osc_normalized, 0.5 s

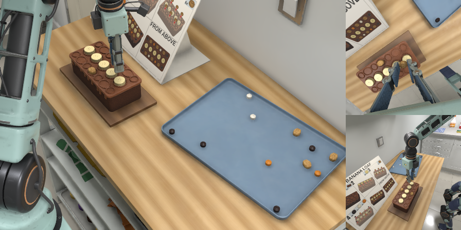R 454 336 147, 0 -1 -100, -31 -95 1, 24. Base. Camera -61 -625 1066, 41 56 -72, 81 -59 0

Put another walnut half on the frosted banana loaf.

[-0.204, 0.652, -0.045, 0.007, -0.004, 0.395, 0.69, 0.000, 0.000, 0.000]
